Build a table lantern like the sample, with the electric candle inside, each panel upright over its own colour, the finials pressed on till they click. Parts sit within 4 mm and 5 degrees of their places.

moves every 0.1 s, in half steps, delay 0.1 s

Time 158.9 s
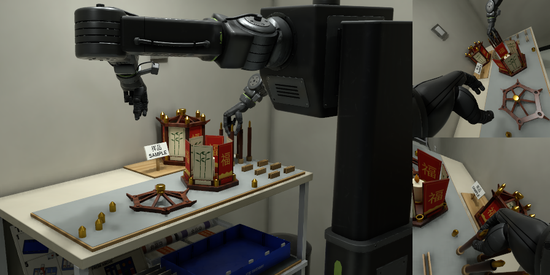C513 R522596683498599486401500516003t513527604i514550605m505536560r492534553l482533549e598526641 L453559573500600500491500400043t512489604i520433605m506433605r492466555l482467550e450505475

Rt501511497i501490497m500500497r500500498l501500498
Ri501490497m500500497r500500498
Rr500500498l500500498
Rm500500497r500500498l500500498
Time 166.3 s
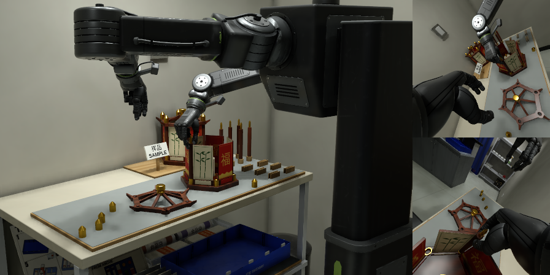C513 R485592617509599489429499430003t513528604i513550605m505537554r492533549l483531547e566528629 L452559573500600500491500400043t512489604i520433605m506433605r492466555l482467550e450505476

hold
Rt500508498i501492498l500499501
Rt500503499i500497499l500500501
Rt500499500i500501500l500501500
Rt500499500i500501500l500501499
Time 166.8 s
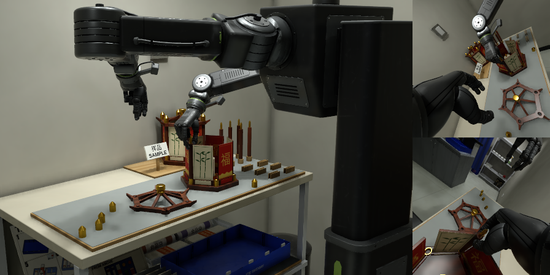C513 R485592617509599489429499430006t512526604i513552605m505537554r492533549l483531547e566528629 L452559573500600500491500400043t512489604i520433605m506433605r492466555l482467550e450505476

Rt500498500i500502500
Rt500498500i500502500
Rt501495500i500505500m500500501r500500501l501500501
Ri500505500m500500502r500500503l500500501
Rt500496500m500500505
Rm500499506l500501501
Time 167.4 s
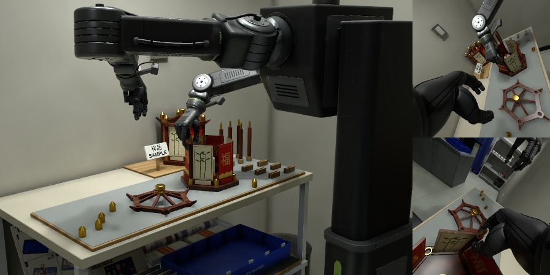C513 R485592617509599489429499430013t513522604i513557605m505536555r492533551l483531548e566528629 L452559573500600500491500400043t512489604i520433605m506433605r492466555l482467550e450505476

Rm500500505r500500502
Rm500501504
R502494499m500500502r500500502l500500501
R502478499m500500501l500500501
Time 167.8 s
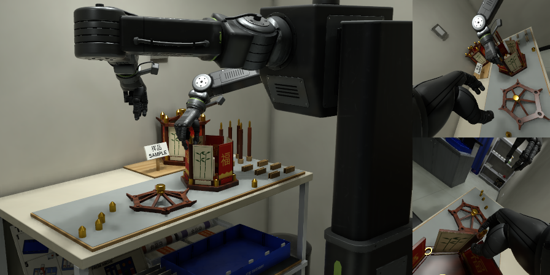C513 R485592617509599489429499430015t513520604i513558605m505536561r492533553l482532549e566528629 L452559573500600500491500400043t512489604i520433605m506433605r492466555l482467550e450505476

R504458501m500500501r500500502
R507438506499502502500l500501501e512464516
R514428516499506502500e523454523
R531432539500516500500
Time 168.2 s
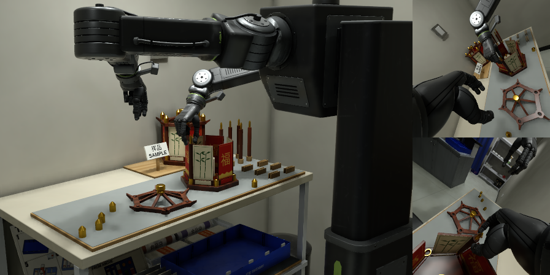C513 R486584618509599489428499430015t513520604i513558605m505536562r492533555l482533550e568523632 L452559573500600500491501400043t512489604i520433605m506433605r492466555l482467550e450505476

R548444567500524500500
R563462589500528500500
R569476599500528500500e574484532
R569486597500532500500e573488528
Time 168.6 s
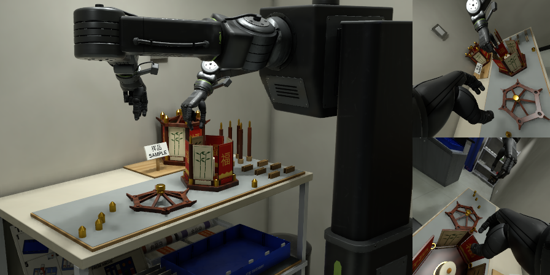C513 R493577628507599488420499440015t513520604i513558605m505536563r492533555l482533550e580518638 L452559573500600501491501400043t512489604i520433605m506433605r492466555l482467550e450505476

R565492590499540498500e570486523
R563494589501546498500e569484521
R565496592501548498500
R569496599500548500500
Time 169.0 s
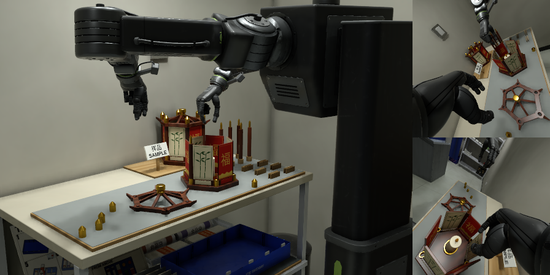C513 R504575645505599487408499462015t513520604i513558605m505536563r492533555l482533550e592515641 L452559573500600501491501400043t512489604i520433605m506433605r492466555l482467550e450505475

R574498605500548500500
R576498609500550500500e562494508
R578500610500550500500e559494505
R575500607500550500500e553492502
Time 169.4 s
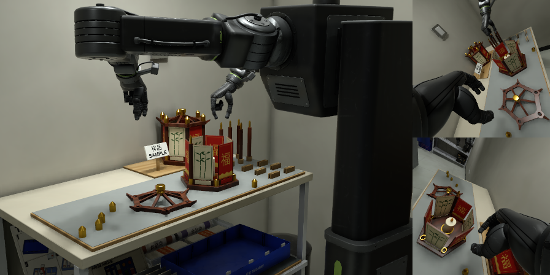C513 R514575660501599486401499485015t513520604i513558605m505536563r492533555l482533550e603514643 L453559573500600500491500400043t512489604i520433605m506433605r492466555l482467550e450505475

R571500600501548498500e541494501
R565500592502548499500e535490499
R562500587502548499500 Le498494508
R563504589502542501500
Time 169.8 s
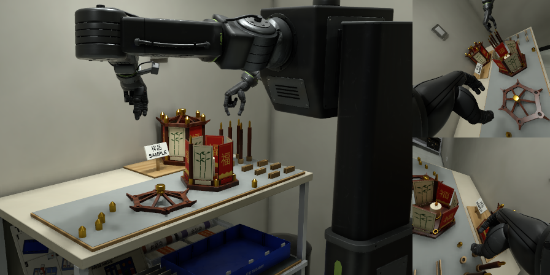C513 R525575677498599486401500513015t513520604i513558605m505536563r492533555l482533550e610513643 L453559573500600500491500400043t512489604i520433605m506433605r492466555l482467550e450505476

R566506594500534500500
R569510599500530500500
R564518594501528498500
R551526572502524499500
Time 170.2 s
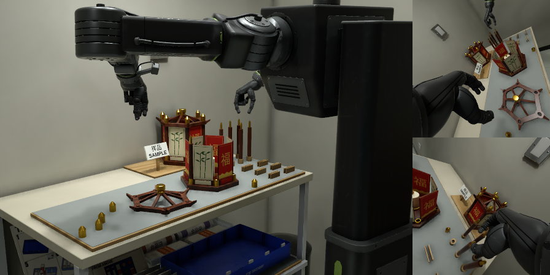C513 R536577692495599486405500532015t513520604i513558605m505536563r492533555l482533550e612516643 L453559573500600500491500400043t512489604i520433605m506433605r492466555l482467550e450505475

R535530547502518499500
R519524522e485512502
R508512508
hold
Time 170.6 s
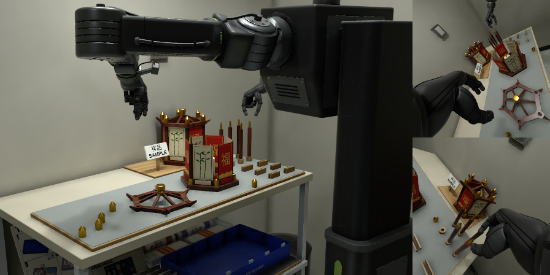C513 R541581700494599487409500541015t513520604i513558605m505536563r492533555l482533550e610518642 L453559573500600500491500400043t512489604i520433605m506433605r492466555l482467550e450505475

hold
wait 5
R501498496
hold
hold
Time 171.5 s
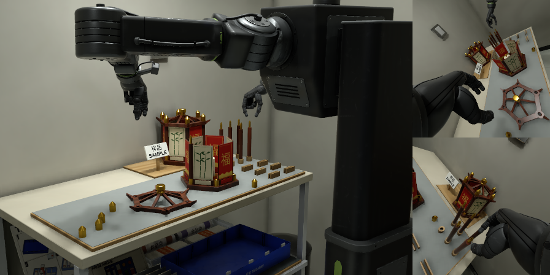C513 R541581700494599487409500541015t513520604i513558605m505536563r492533555l482533550e610518642 L453559573500600500491500400043t512489604i520433605m506433605r492466555l482467550e450505475

R501498498
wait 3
R497518495
R493538494
R493556494
R495560497
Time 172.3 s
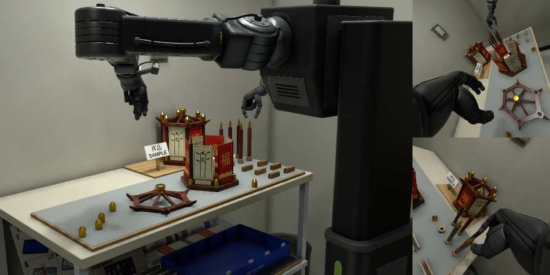C513 R540585700494599487409500541015t513520604i513558605m505536563r492533555l482533550e608521642 L453559573500600500491500400043t512489604i520433605m506433605r492466555l482467550e450505475

R499558498
R499550498
R503536497
R501518496
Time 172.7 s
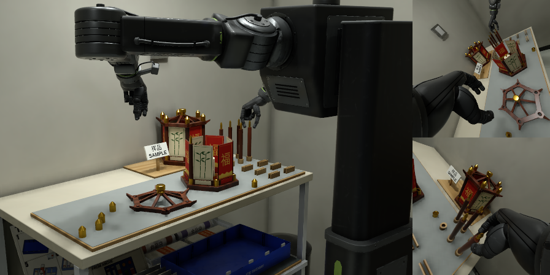C513 R539594700495599487409500541015t513520604i513558605m505536563r492533555l482533550e605527641 L453559573500600500491500400043t512489604i520433605m506433605r492466555l482467550e450505475

hold
hold
hold
Rt500504501i500495500
hold
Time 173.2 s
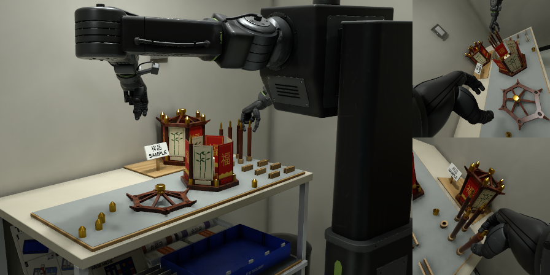C513 R539596700494599487409500541012t513522605i513556606m505536563r492533555l482533550e604527641 L453559573500600500491500400043t512489604i520433605m506433605r492466555l482467550e450505475

Rt500504500i500495500
Rt500506500i500495500
Ri500495500
Rt500505500i501494500
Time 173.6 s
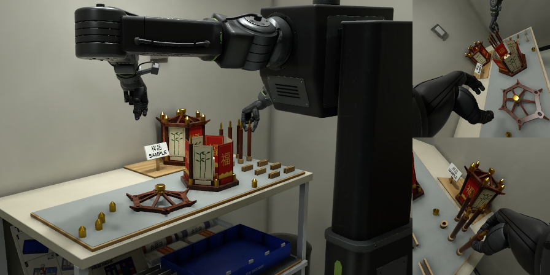C513 R539596700494599487409500541005t513526605i513551606m505536563r492533555l482533550e604527641 L453559573500600500491500400043t512489604i520433605m506433605r492466555l482467550e450505475

Rt500503499i500496499
Rt500507497i501492497m500500498r499501499l500500499
Rt501512495i502489495m500500497r500500497l500500498
Rt501513496i502489496l501500498
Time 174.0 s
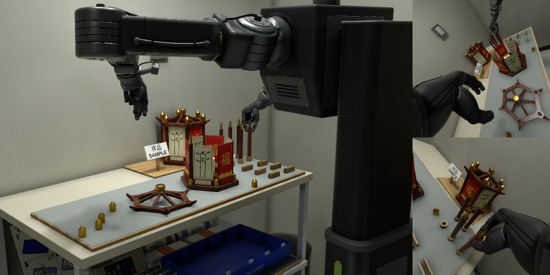C513 R539596700494599487409500541004t513527604i513550605m505536561r492534554l482533549e604527641 L453559573500600500491500400043t512489604i520433605m506433605r492466555l482467550e450505475

Ri502489496m500500497r500500498l501500498
Rm500500497r500500498l501500498
Rt501508498i501492498r500500498l500500498
Rt501505499i500495499m500500497r500500498l500500498
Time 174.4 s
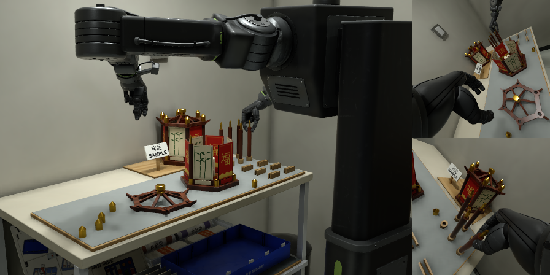C513 R539596700494599487409500541004t512527604i513550605m506537558r492533551l483533547e604527641 L453559573500600500491500400043t512489604i520433605m506433605r492466555l482467550e450505475

hold
Rr499501499l500501499
Rl501499501
Rl501499501
hold
Rl501499501
hold
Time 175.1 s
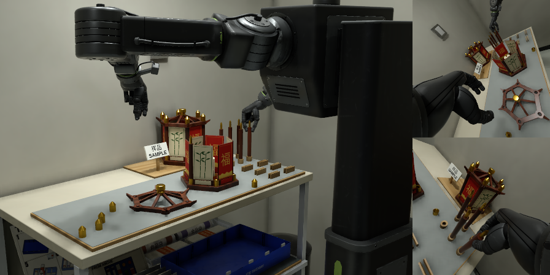C513 R539596700494599487409500541004t513527605i513550606m506537555r491534550l483532547e604527641 L453559573500600500491500400043t512489604i520433605m506433605r492466555l482467550e450505475

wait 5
R502478499
R502458499
R503430497500504500500e525450509
R503416490500510500500
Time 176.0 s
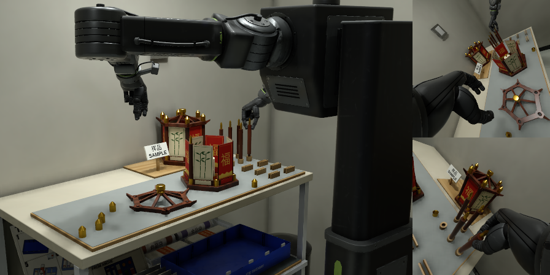C513 R539591700495599488409500542004t513527605i513550606m506537555r491534550l483532547e607524642 L453559573500600500491500400043t512489604i520433605m506433605r492466555l482467550e450505475

R503420457500516500500
R505436419500522500500
R508458384498528499500
R509476364498532501500e576430487
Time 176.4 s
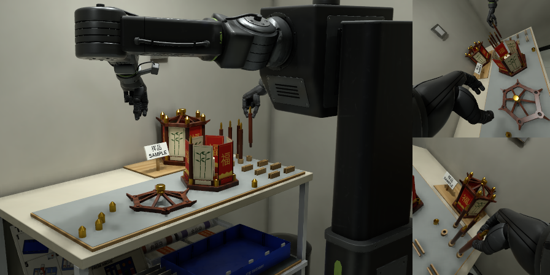C513 R540579688494599489416500554004t513527605i513550606m506537555r491534550l483532547e618510642 L453559573500600500491500400043t512489604i520433605m506433605r492466555l482467550e450505475

R508488355498532501500e566456485
R504494354498530501500e556486486
R497496354498528501500e542502489
R493498357499528502500e524512494
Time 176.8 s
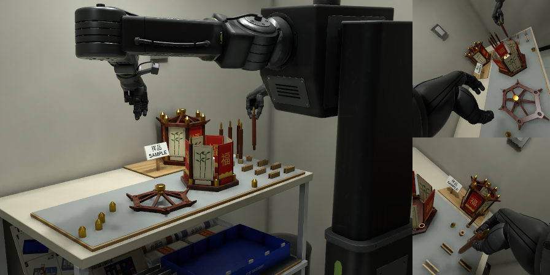C513 R540578668492599489425501566004t513527605i513550606m506537555r491534550l483532547e629505639 L453559573500600500491500400043t512489604i520433605m506433605r492466555l482467550e450505476

R484498359499530502500
R477498361499530502500
R466498365499530502500
R457498366499528502500
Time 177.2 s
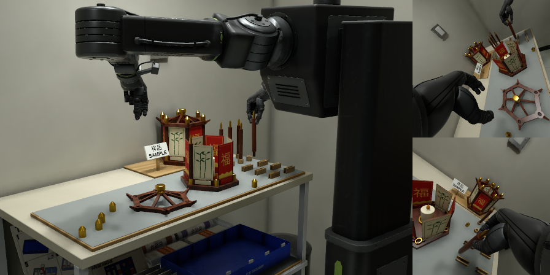C513 R537578645490599491437500578004t513527605i513550606m506537555r491534550l483532547e627508640 L453559573500600500491500400043t512489604i520433605m506433605r492466555l482467550e450505476

R448498370499528502500e387512521
R441498372500528500500e359504516
R434498377500530500500e331484505
R429498378500530500500e309466486
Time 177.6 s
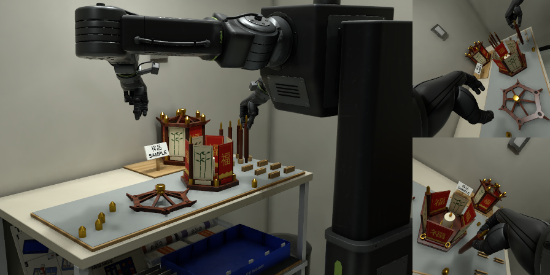C513 R527578625488599493450500587004t513527605i513550606m506537555r491534550l483532547e607509643 L453559573500600500491500400043t512489604i520433605m506433605r492466555l482467550e450505476

R426500381500532500500e288434458
R426502383500534500500e283418428
R432508391500530500500e303426408
R439512403502524501500e338448403
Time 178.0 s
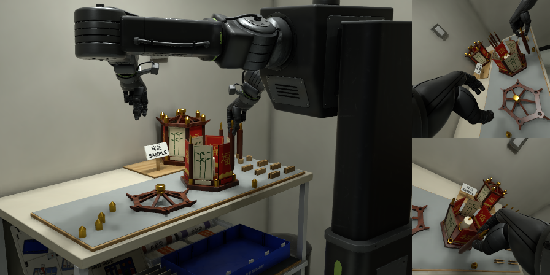C513 R513579604487599495468500595004t513527605i513550606m506537555r491534550l483532547e573499634 L452559572500600500491500400043t512489604i520433605m506433605r492466555l482467550e450505476

R460526431500516500500e388474423
R481536462500510500500e432500451
R495530486
hold
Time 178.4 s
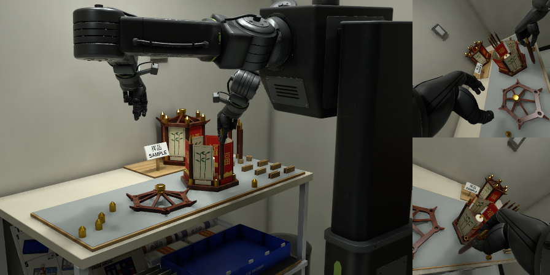C513 R509584597487599497474500597004t513527605i513550606m506537555r491534550l483532547e558496624 L452559572500600500491501400043t512489604i520433605m506433605r492466555l482467550e450505476

hold
hold
hold
hold
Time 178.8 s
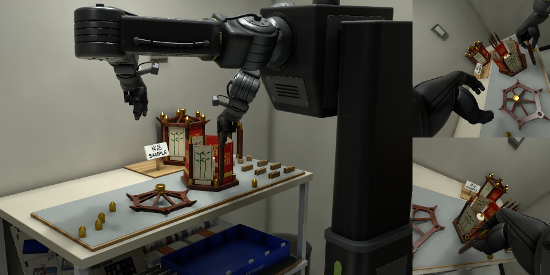C513 R509585597487599496474500597004t513527605i513550606m506537555r491534550l483532547e558497624 L452559573500600500491500400043t512489604i520433605m506433605r492466555l482467550e450505476

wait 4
R504500501
hold
hold
R504500501
hold
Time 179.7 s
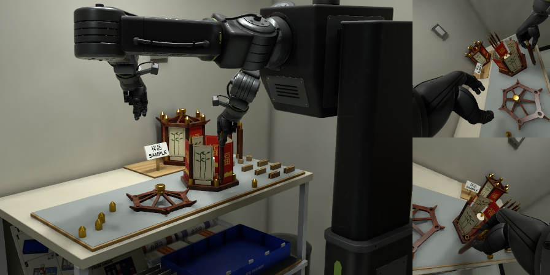C513 R509585598487599496474500597004t513527605i513550606m506537555r491534550l483532547e558497624 L452559573500600500491500400043t512489604i520433605m506433605r492466555l482467550e450505476

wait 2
R499500512504502501500
R496500524506502502500
R491502541
R488504553504500501500
